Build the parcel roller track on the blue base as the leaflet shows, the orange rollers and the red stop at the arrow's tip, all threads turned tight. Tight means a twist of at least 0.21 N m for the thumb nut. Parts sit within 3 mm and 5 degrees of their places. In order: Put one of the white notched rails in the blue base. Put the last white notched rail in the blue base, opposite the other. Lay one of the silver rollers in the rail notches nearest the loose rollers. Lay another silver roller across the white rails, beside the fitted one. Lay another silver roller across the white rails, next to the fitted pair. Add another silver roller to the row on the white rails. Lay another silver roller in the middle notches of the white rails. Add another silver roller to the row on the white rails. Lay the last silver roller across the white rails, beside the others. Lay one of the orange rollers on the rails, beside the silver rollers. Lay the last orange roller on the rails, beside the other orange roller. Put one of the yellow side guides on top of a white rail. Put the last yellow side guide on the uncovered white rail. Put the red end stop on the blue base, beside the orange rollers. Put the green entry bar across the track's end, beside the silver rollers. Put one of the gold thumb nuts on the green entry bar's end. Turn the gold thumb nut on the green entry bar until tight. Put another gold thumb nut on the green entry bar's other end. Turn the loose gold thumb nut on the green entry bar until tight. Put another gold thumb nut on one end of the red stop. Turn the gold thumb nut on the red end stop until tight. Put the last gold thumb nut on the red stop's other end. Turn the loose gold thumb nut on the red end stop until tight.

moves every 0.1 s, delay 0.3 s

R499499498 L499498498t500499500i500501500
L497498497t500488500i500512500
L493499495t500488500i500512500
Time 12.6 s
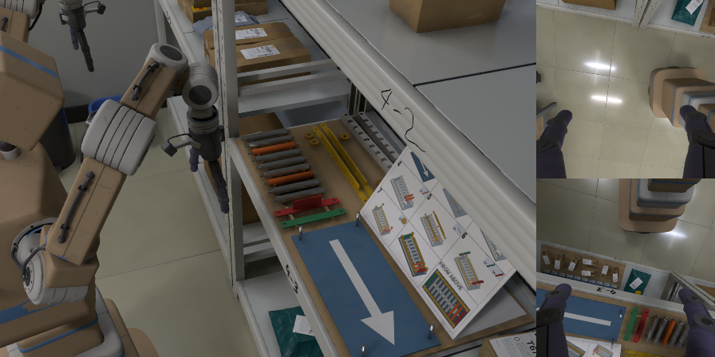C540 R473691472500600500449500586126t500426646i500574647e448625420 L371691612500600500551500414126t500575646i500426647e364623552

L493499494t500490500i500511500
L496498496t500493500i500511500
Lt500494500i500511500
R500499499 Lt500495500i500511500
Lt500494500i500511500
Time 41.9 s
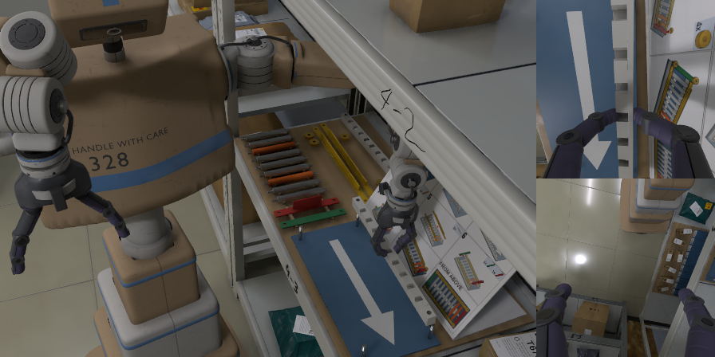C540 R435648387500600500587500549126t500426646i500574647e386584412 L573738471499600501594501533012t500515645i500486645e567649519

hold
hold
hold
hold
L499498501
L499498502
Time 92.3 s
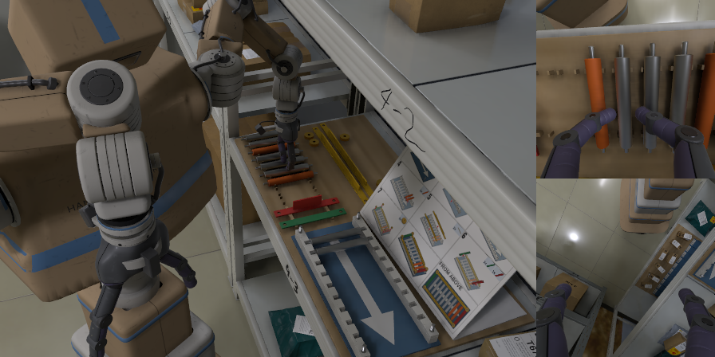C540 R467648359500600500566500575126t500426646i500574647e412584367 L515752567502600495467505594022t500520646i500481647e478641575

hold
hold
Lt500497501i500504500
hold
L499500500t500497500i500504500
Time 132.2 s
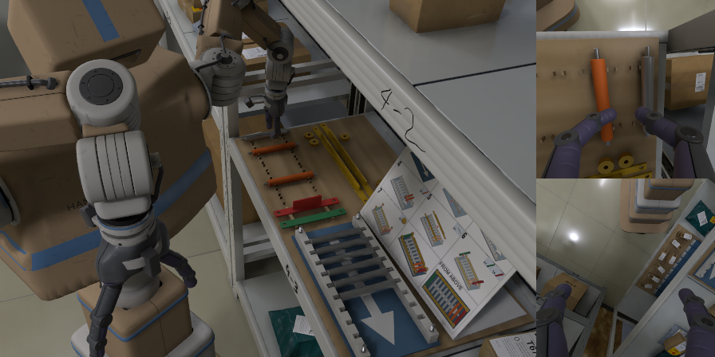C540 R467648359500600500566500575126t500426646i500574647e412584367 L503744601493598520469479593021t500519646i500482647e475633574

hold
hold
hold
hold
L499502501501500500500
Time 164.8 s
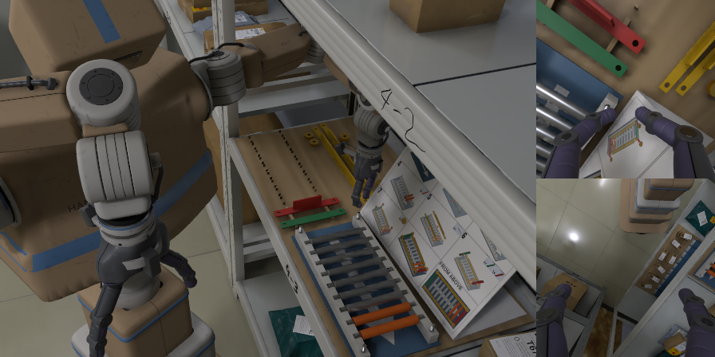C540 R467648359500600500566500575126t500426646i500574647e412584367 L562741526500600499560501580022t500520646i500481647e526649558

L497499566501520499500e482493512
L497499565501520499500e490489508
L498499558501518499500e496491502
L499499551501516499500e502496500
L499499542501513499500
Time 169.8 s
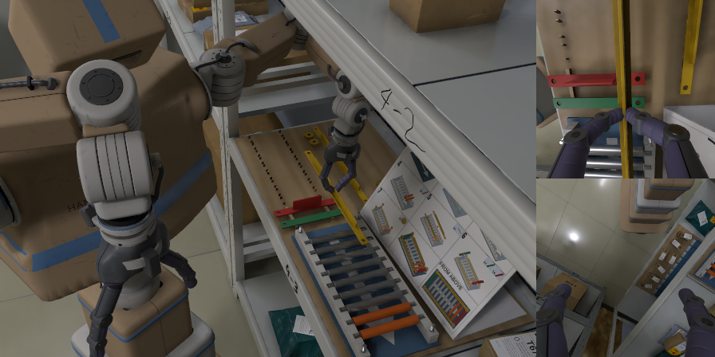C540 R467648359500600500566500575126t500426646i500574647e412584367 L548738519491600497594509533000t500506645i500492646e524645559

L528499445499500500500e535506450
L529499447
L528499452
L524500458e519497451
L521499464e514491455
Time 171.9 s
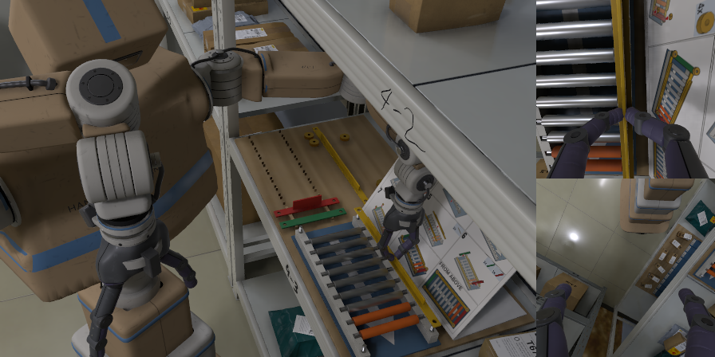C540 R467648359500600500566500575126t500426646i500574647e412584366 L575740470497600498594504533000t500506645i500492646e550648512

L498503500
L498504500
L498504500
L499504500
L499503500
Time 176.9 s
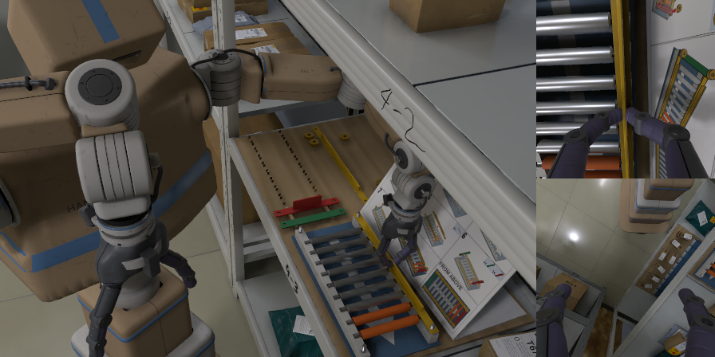C540 R467648359500600500566500575126t500426646i500574647e412584367 L575745470497600498594504533000t500506645i500492646e550651511

L498501500
L498502500
hold
hold
L498501500
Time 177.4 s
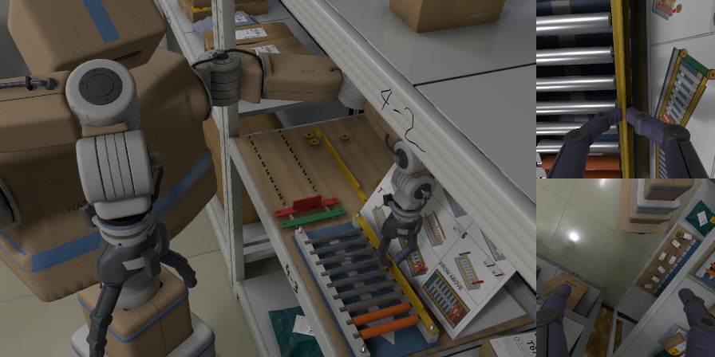C540 R467648359500600500566500575126t500426646i500574647e412584367 L575745470497600498594504533000t500506645i500492646e550651511

L498500500
hold
L498500500
L497500500500501500500
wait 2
L498501499
hold
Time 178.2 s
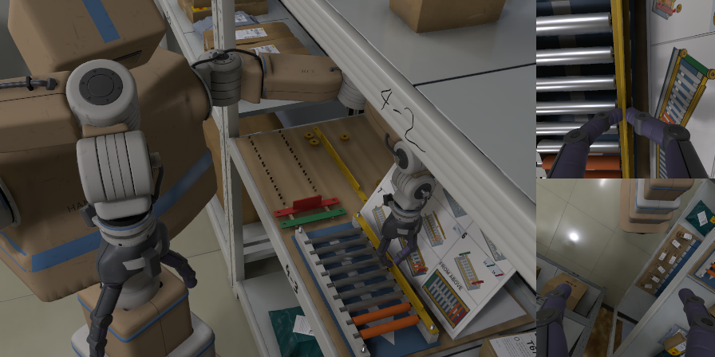C540 R467648359500600500566500575126t500426646i500574647e412584367 L575745470497600498595504532000t500506645i500492646e550651511

L497502500
L498500500
hold
hold
Lt500491496i500513494
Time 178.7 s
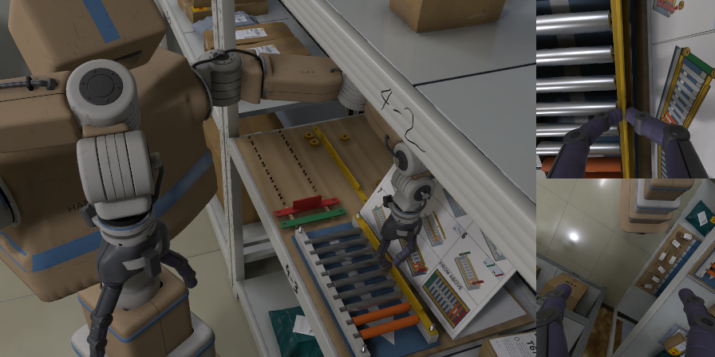C540 R467648359500600500566500575126t500426646i500574647e412584367 L575746470497600498595504532000t500506645i500492646e550652510

Lt500499500i500501500
Lt500502500i500498500
Lt500504500i500496500
Lt500507500i500494500
Lt500507500i500494500
Li500497500
hold
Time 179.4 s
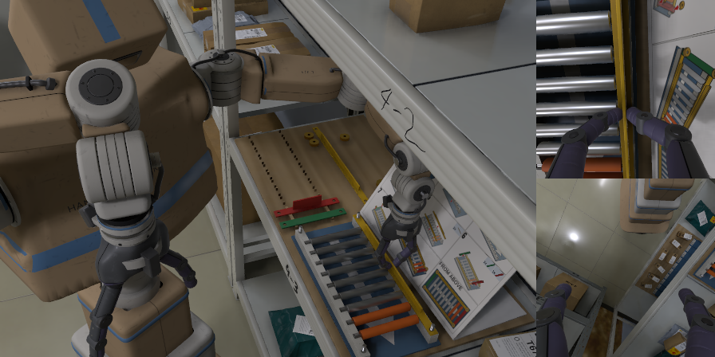C540 R467648359500600500566500575126t500426646i500574647e412584367 L575746470497600498595504532005t500510645i500489646e550652510

L498494502i500499501
L497486506t500500501
L494483516
L490486530
L485492545
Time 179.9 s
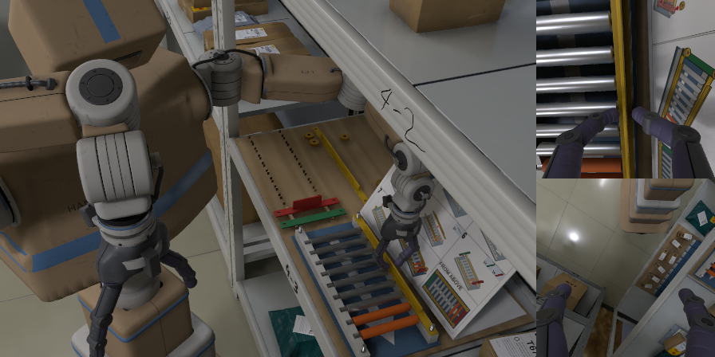C540 R467648359500600500566500575126t500426646i500574647e412584366 L575745470497600498595504532015t500516645i500484646e550650512

L482496556500500500500
L481498561501500499500
L480499563
L481499564
L483500565
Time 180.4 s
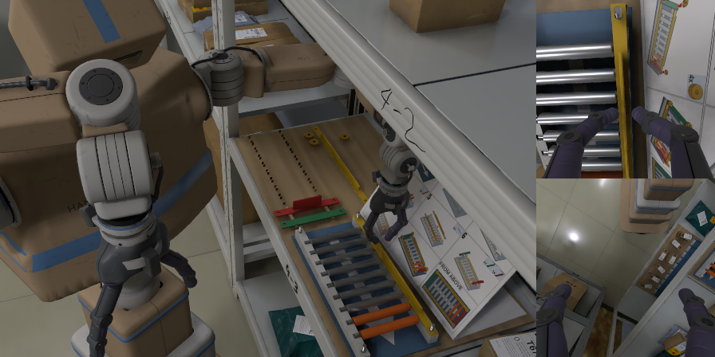C540 R467648359500600500566500575126t500426646i500574647e412584366 L568740491498600498595503532015t500516646i500484647e543648536

L486500565
L489500565
L491500567501500499500e466498528
L492500565e469500522
L492500564e473499517
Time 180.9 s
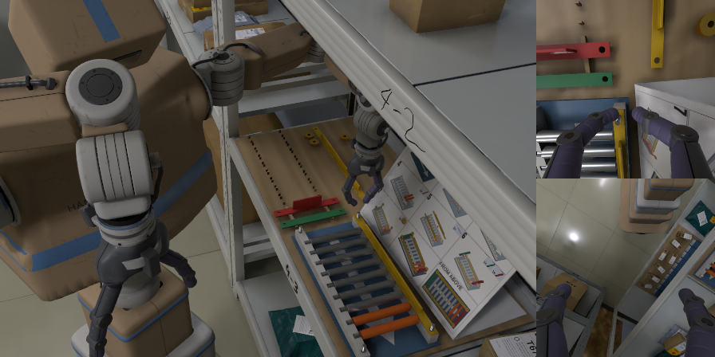C540 R467648359500600500566500575126t500426646i500574647e412584366 L560741525498600499595502532015t500516646i500484647e524646559

L493500561e480498512
L493500556501500499500e485497508
L494500550
L495499541
L496499532
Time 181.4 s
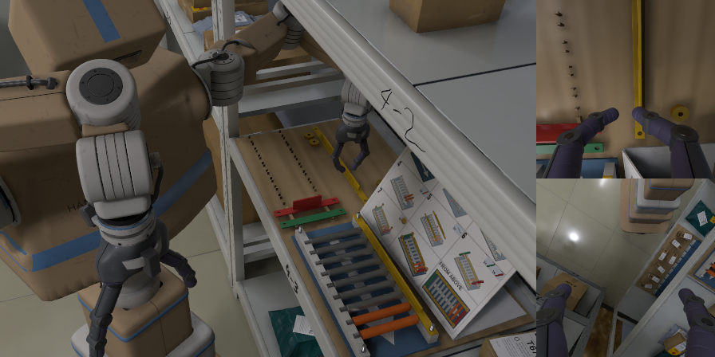C540 R467648359500600500566500575126t500426646i500574647e412584367 L556742556499600499595502532015t500516646i500484647e512646567

L497499523501500499500
L498499515
L498498508
L498498503
hold
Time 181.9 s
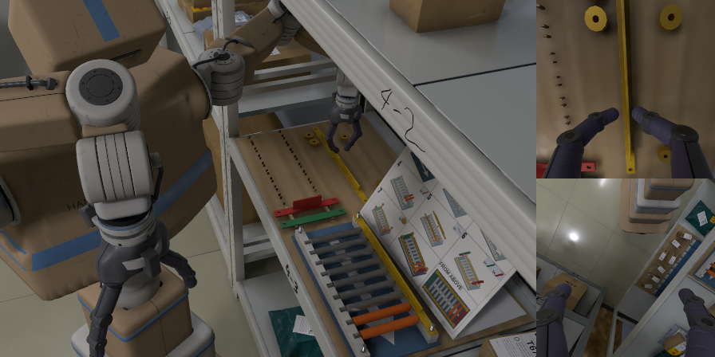C540 R467648359500600500566500575126t500426646i500574647e412584366 L554742577500600500595500532015t500516646i500484647e509644568

hold
L498503500
L498508500500499500500
L499515499
L498520500
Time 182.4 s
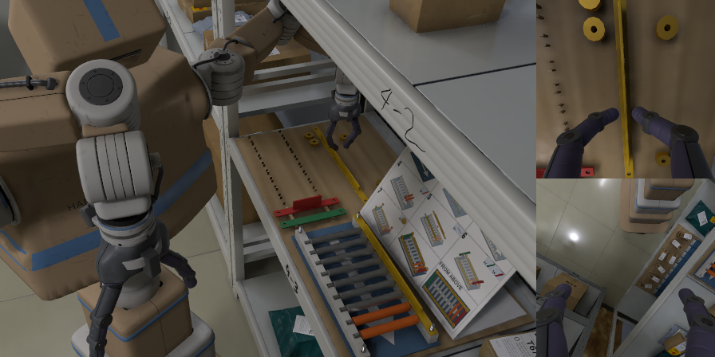C540 R467648359500600500566500575126t500426646i500574647e412584366 L554743579500600500595500532015t500516646i500484647e509644568

L499519500
L499515500
L499509500
L498504500
L498501499
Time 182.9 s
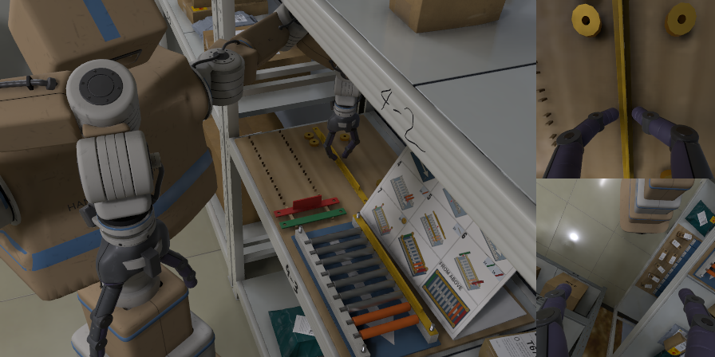C540 R467648359500600500566500575126t500426646i500574647e412584366 L554752578499600500594501533015t500516646i500484647e512647567

hold
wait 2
Lt500494500i500506500
hold
Lt500494500i500506500
Lt500494500i500506500
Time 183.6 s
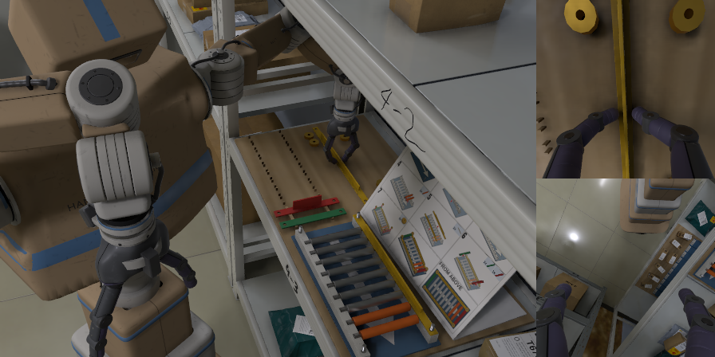C540 R467648359500600500566500575126t500426646i500574647e412584366 L554755578500600500594500533015t500516646i500484647e514648566

Lt500494499i500507499
Lt500498499i500505499
Lt500494497i500509496
Lt500489495i500516492
Lt500486493i500521489
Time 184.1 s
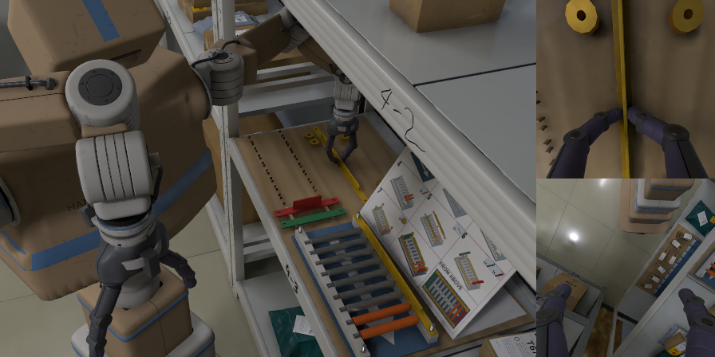C540 R467648359500600500566500575126t500426646i500574647e412584366 L554754578500600500594500533002t500509647i500490648e514648566

hold
Lt500486493i500522489
hold
L499497500
L499492500
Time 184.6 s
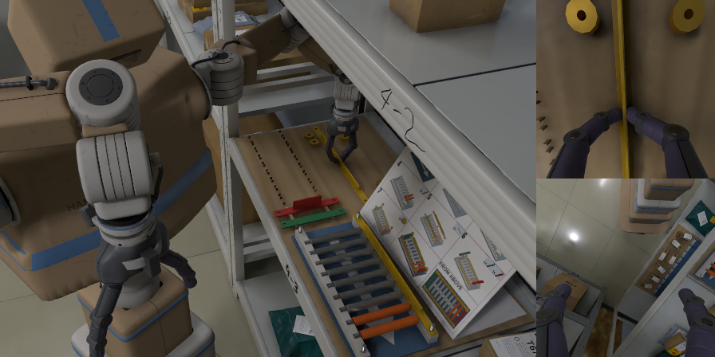C540 R467648359500600500566500575126t500426646i500574647e412584366 L554754578500600500594500533001t500507646i500490648e514648566

L498482500e492497505
L497471500e487494506
L492466496
L484469490500500501500
L478478477499500502500
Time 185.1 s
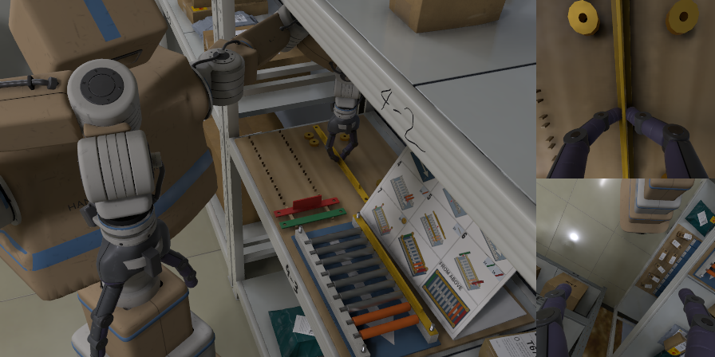C540 R467648359500600500566500575126t500426646i500574647e412584366 L554751578500600500594500533001t500507646i500490648e512647567

L475489461499500502500
L478496448
L485499441e502507499
L490499438
L493498438
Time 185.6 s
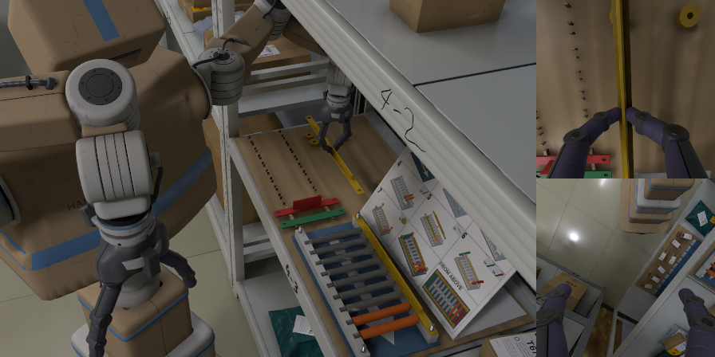C540 R467648359500600500566500575126t500426646i500574647e412584366 L545739566498600500594501533001t500507646i500489648e500642572

L493498438499499501500
L493499436
L494499437
L494499438499500501500
L495498438
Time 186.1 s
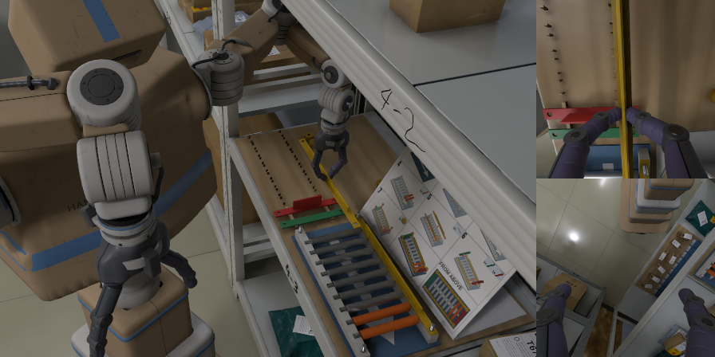C540 R467648359500600500566500575126t500426646i500574647e412584367 L541739534498600500594502534001t500507646i500489648e513645566

L495498438499500502500
L495499437498500503500
L496499437e538502446
L496499439499500502500e533500441
L497498442499500502500
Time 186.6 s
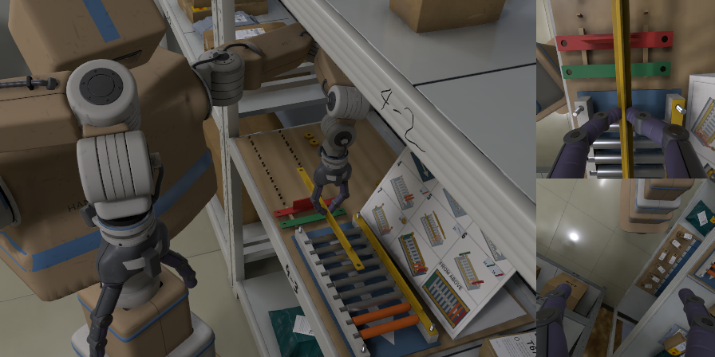C540 R467648359500600500566500575126t500426646i500574647e412584367 L540739501496600500594504533001t500507646i500489648e537648545

L496499446499500502500
L497499454
L497499462499500501500
L497498469
L498498477499500501500
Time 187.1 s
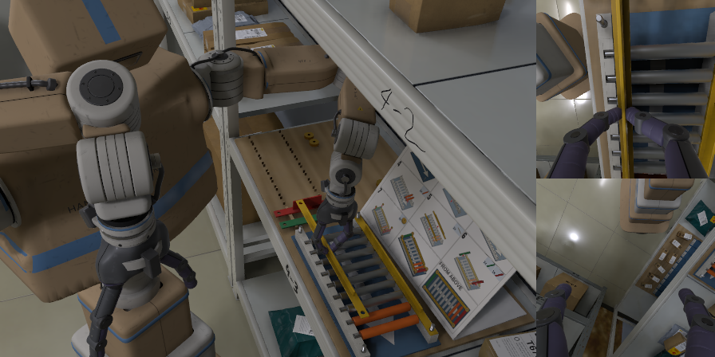C540 R467648359500600500566500575126t500426646i500574647e412584367 L539740470492600498594508534001t500507646i500489648e549649517

L499498486
L498498493
L498498497
hold
hold
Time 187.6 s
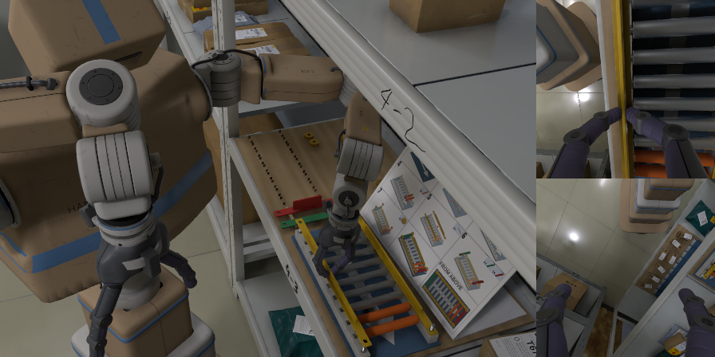C540 R467648359500600500566500575126t500426646i500574647e412584367 L538740457491600498594510534001t500507646i500489648e551650507

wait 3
L499498501
hold
hold
L498498500
hold
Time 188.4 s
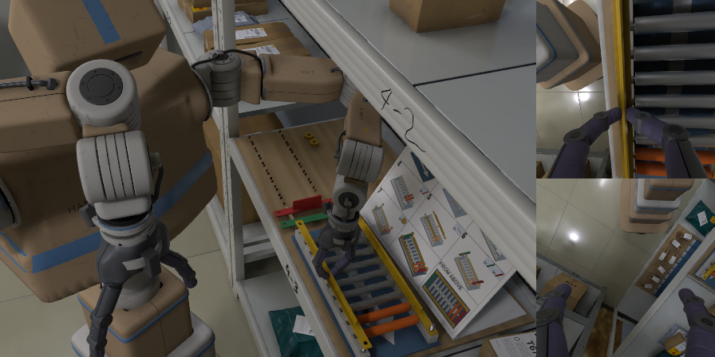C540 R467648359500600500566500575126t500426646i500574647e412584367 L538740457491600497594510534001t500507646i500489648e551650507

hold
L498499500
L498500499500501500500
L498500499
L499501500
L499503500
L498504500
L498503500
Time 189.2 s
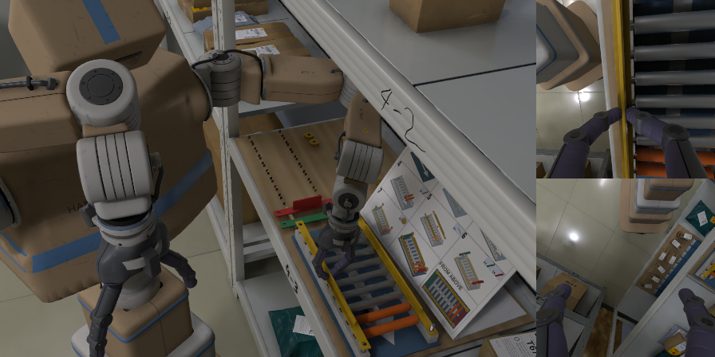C540 R467648359500600500566500575126t500426646i500574647e412584367 L538741457490600497594510533001t500507646i500489648e551650507

L499503500
L499504500
L499504500
L498504500
L498503500
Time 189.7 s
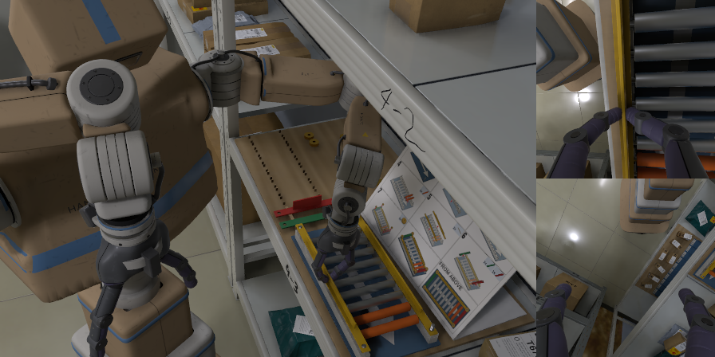C540 R467648359500600500566500575126t500426646i500574647e412584367 L538744457490600497594510533001t500507646i500490648e551652506

L499503500
L499498500
hold
hold
L498498500
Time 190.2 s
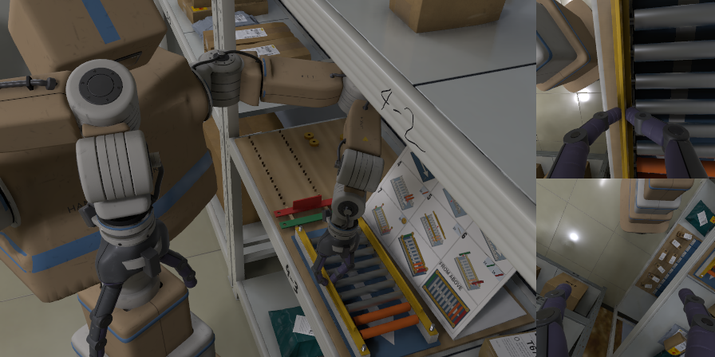C540 R467648359500600500566500575126t500426646i500574647e412584367 L538745457491600497594510533001t500507646i500489648e551653506

hold
hold
hold
L499498500
hold
L499499501
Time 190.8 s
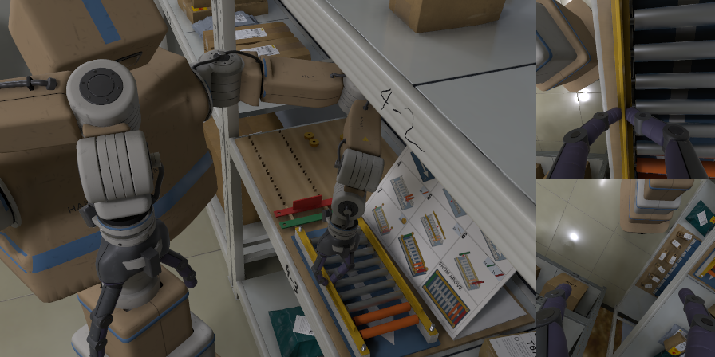C540 R467648359500600500566500575126t500426646i500574647e412584367 L538745457491600497594510533001t500507646i500489648e551653506

hold
L499500501
L499500500
L499501500
L499501500
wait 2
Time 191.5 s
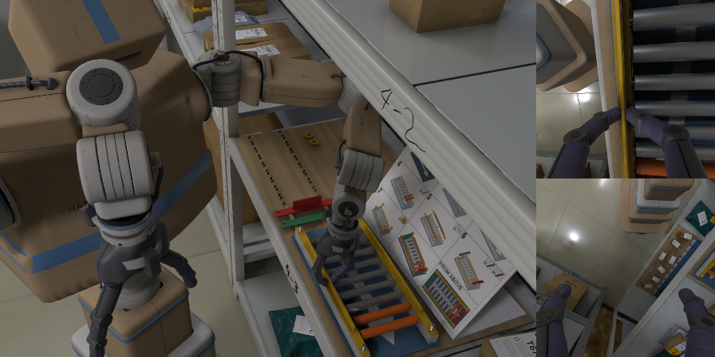C540 R467648359500600500566500575126t500426646i500574647e412584367 L538746457490600497594510533001t500507646i500489648e551654506

L499498500
hold
hold
hold
hold
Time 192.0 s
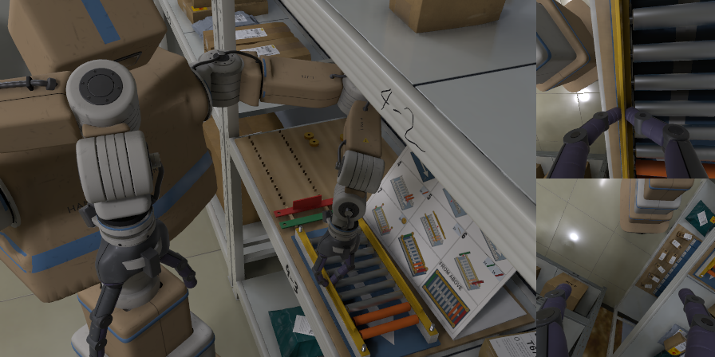C540 R467648359500600500566500575126t500426646i500574647e412584367 L538746457490600497594510533001t500507646i500489648e551654506

Lt500490495i500519490
Lt500498498i500509495
Lt500507500i500499498
Lt500509501i500495499
Lt500509501i500494500
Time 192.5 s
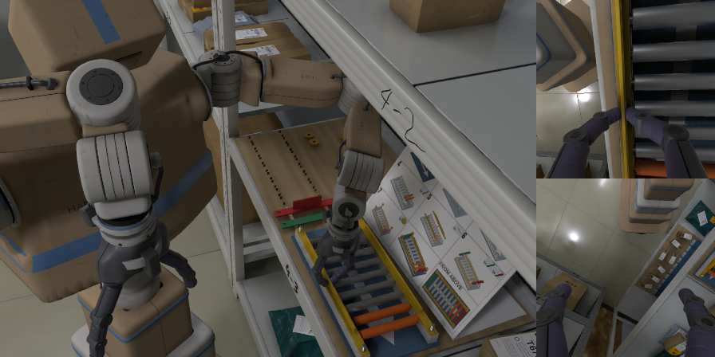C540 R467648359500600500566500575126t500426646i500574647e412584367 L538746457490600497594510533001t500507646i500489648e551654506

Lt500508501
Lt500508501i500498500
Lt500508502
L500495503t500508503
L500487506t500508503
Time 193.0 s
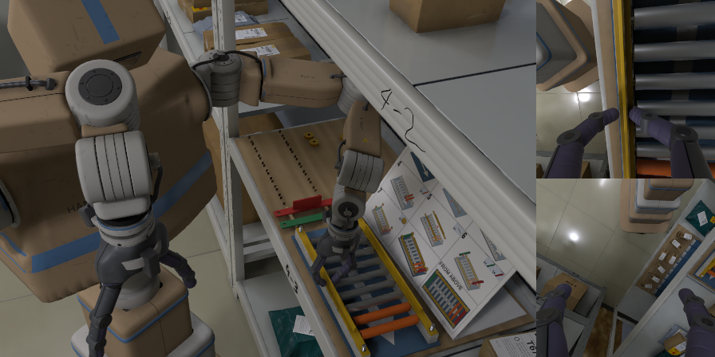C540 R467648359500600500566500575126t500426646i500574647e412584367 L538746457490600497594510533013t500513644i500484647e551653506

L499484514500494499500
L496485523501485499500t500497500
L494490536502475499500t500495499
L492495548502468499500
L491498556502464499500
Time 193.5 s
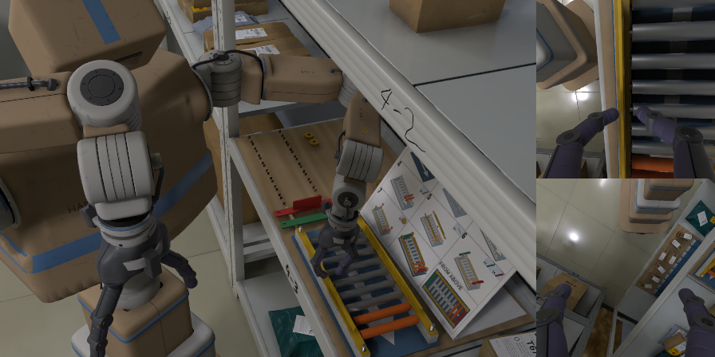C540 R467648359500600500566500575126t500426646i500574647e412584367 L538741463492600497590509542020t500521647i500484647e550651513

L490498557502463499500
L490498558503463500500
L490499558503463500500
L491499556502464499500
L491498554502465499500
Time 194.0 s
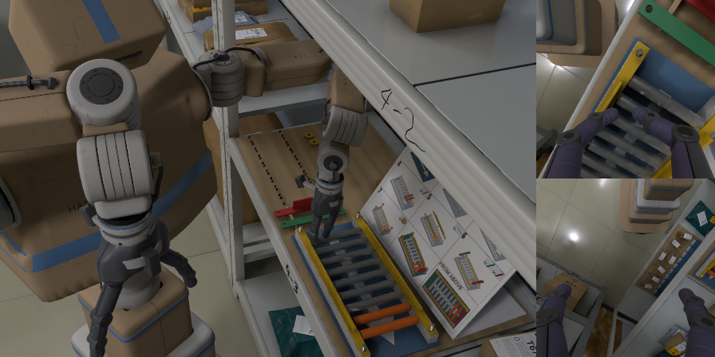C540 R467648359500600500566500575126t500426646i500574647e412584367 L534740491496600496547505588016t500516646i500484647e539650541

L491498551503468499500
L492498543503472499500e461494530
L494498535502477499500
L495499528501482499500
L496499520501487499500
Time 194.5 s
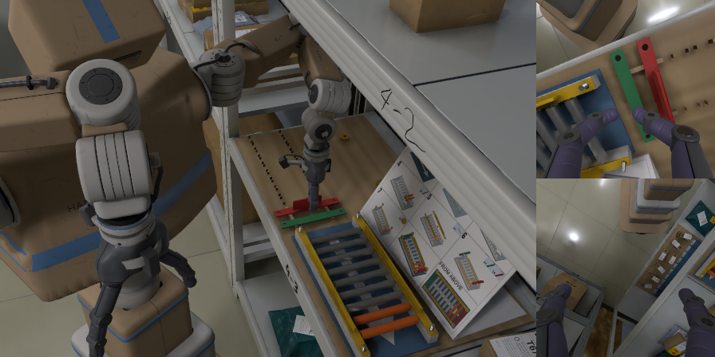C540 R467648359500600500566500575126t500426646i500574647e412584367 L530740518499600499489501599016t500516646i500484647e517645564

L497498513501492500500
L498498507501496500500
hold
hold
L498500500
